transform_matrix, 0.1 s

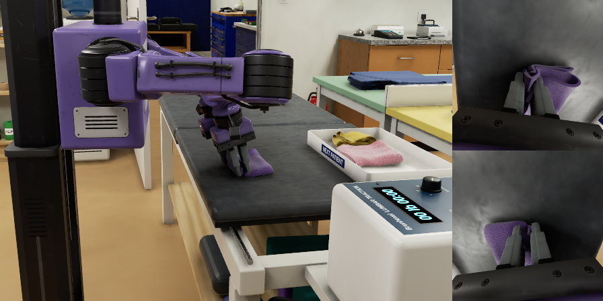R 358 16 23, 27 11 -96, -94 -19 -29, 15. L 337 115 22, 29 -1 -96, 94 18 28, 16. Base. Camera 180 -1250 439, 10 95 -28, 99 -11 1
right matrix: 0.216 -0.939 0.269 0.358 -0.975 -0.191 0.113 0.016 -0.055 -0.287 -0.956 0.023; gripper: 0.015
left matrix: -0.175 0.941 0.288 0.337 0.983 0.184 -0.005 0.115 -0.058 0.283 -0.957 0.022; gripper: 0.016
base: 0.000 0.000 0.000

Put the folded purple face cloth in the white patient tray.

right matrix: 0.214 -0.939 0.269 0.364 -0.975 -0.190 0.112 0.016 -0.054 -0.286 -0.957 0.038; gripper: 0.008
left matrix: -0.176 0.943 0.284 0.344 0.983 0.184 -0.004 0.116 -0.056 0.278 -0.959 0.037; gripper: 0.009
